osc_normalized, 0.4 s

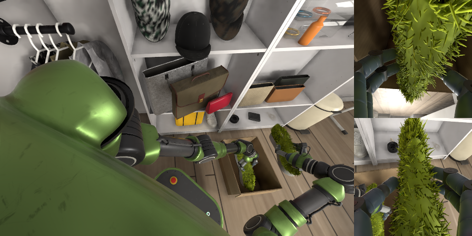R 637 -233 532, 73 30 -61, 55 -78 28, 44, tips 0 -29 145, 12 30 146, -12 34 146. L 540 -191 259, -24 -31 -92, 77 -64 2, 43, tips 0 33 145, 12 -30 146, -12 -26 146. Camera 86 44 1176, 41 36 -84, 65 -76 0

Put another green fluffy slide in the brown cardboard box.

[0.001, 0.002, -0.210, 0.000, 0.000, 0.000, 0.54, 0.000, 0.000, 0.000, 0.000, 0.000, 0.000, 0.000, 0.000, 0.000, 0.002, 0.003, -0.215, 0.000, 0.000, 0.000, 0.54, 0.000, 0.000, 0.000, 0.000, 0.000, 0.000, 0.000, 0.000, 0.000]
